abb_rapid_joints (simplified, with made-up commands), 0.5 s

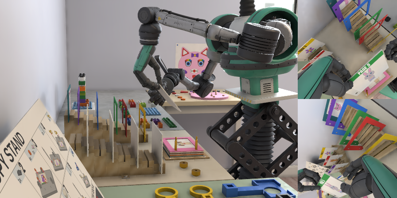R joints 16 32 -41 128 33 -39 127, 412 77 197, 11 99 9, 75 -2 -66, 15, tips 15 32 125, 21 62 126, 4 61 125, -13 62 122, -27 64 109. L joints 86 58 -68 101 92 -99 38, 447 226 242, -60 -4 -80, -80 14 59, 0, tips 16 -40 124, 20 -54 125, 5 -52 125, -13 -50 121, -28 -50 109. Torso joints 245. Base. Camera 664 1334 391, -17 -97 -17, -99 17 1
T_ROB_R: MoveAbsJ [15.6,32.2,-41.0,128.4,33.3,-39.0,126.6], v10, fine, tool0;
T_ROB_R: g_MoveTo 14.7;
T_ROB_R: Set_thumb [14.8,31.8,124.6];
T_ROB_R: Set_index [20.7,61.6,125.5];
T_ROB_R: Set_middle [3.7,61.4,124.9];
T_ROB_R: Set_ring [-12.8,61.7,121.6];
T_ROB_R: Set_little [-27.2,64.1,109.5];
T_ROB_L: MoveAbsJ [86.4,57.9,-68.0,101.2,91.7,-98.9,37.6], v10, fine, tool0;
T_ROB_L: g_MoveTo 0.0;
T_ROB_L: Set_thumb [15.6,-39.8,124.0];
T_ROB_L: Set_index [19.9,-53.8,124.7];
T_ROB_L: Set_middle [4.5,-51.5,124.9];
T_ROB_L: Set_ring [-12.9,-50.1,120.9];
T_ROB_L: Set_little [-27.9,-49.7,108.8];
Set_torso [245.3];
Set_base [0.0,0.0,0.0];

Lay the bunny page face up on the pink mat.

T_ROB_R: MoveAbsJ [15.8,32.3,-40.8,128.0,34.1,-37.3,125.2], v20, fine, tool0;
T_ROB_R: g_MoveTo 15.0;
T_ROB_R: Set_thumb [14.6,31.6,124.6];
T_ROB_R: Set_index [20.7,61.7,125.5];
T_ROB_R: Set_middle [3.7,60.7,124.9];
T_ROB_R: Set_ring [-12.8,61.6,121.5];
T_ROB_L: MoveAbsJ [86.4,57.7,-68.1,100.9,91.8,-99.2,37.5], v10, fine, tool0;
T_ROB_L: g_MoveTo 0.4;
T_ROB_L: Set_thumb [16.4,-54.8,118.6];
T_ROB_L: Set_index [19.8,-45.3,121.2];
T_ROB_L: Set_middle [4.6,-48.0,123.4];
T_ROB_L: Set_ring [-12.1,-49.3,120.3];
Set_base [0.1,0.0,0.0];
